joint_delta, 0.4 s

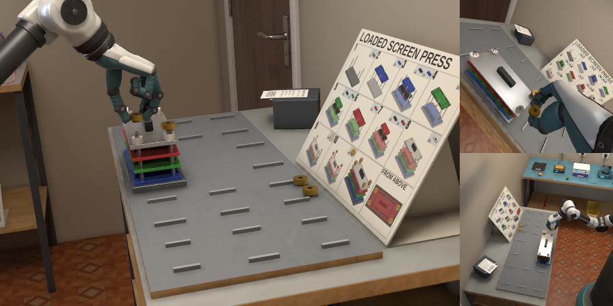R joints 26 19 100 17 -89 5, 546 -337 1027, 0 0 -100, 100 -5 0, 19, tips 14 29 124, 23 62 126, 7 64 125, -10 43 56, -22 42 51. Torso joints 442. Base. Camera 69 -1405 1327, 50 80 -32, 83 -55 -7

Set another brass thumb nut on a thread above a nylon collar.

R511476492498499472485t503514496i499492497m499493497r500500500l500500500 B500500500
